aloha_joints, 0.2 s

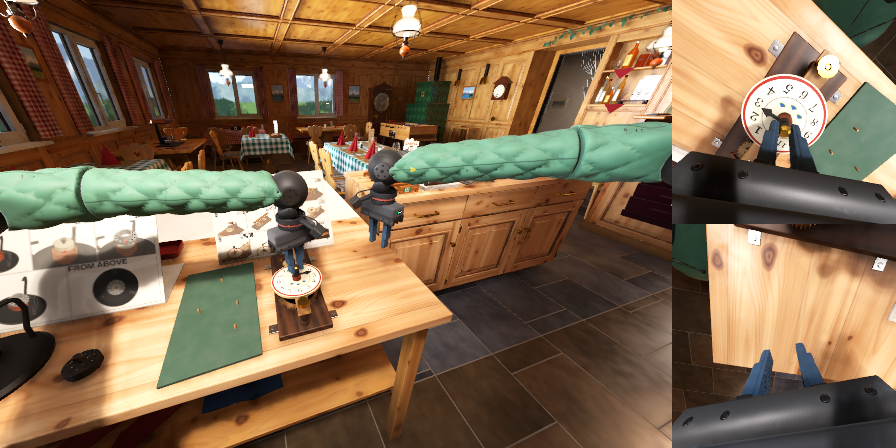R joints 119 46 -114 113 -73 80 117, 708 -192 151, 0 0 -100, 82 57 0, 33. L joints 104 36 -98 116 100 -85 -66, 654 43 119, 0 0 -100, -57 82 0, 16. Torso joints 506. Base. Camera 154 -11 495, 89 -9 -45, -10 -99 0
[1.820, 0.623, -1.703, 2.033, 1.749, -1.491, -1.146, 0.14, 2.078, 0.802, -1.989, 1.967, -1.270, 1.400, 2.034, 0.30, 0.506, 0.000, 0.000, 0.000]

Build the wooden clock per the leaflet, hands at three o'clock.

[1.820, 0.623, -1.704, 2.032, 1.749, -1.492, -1.146, 0.28, 2.079, 0.802, -1.989, 1.967, -1.270, 1.400, 2.034, 0.30, 0.506, 0.000, 0.000, 0.000]
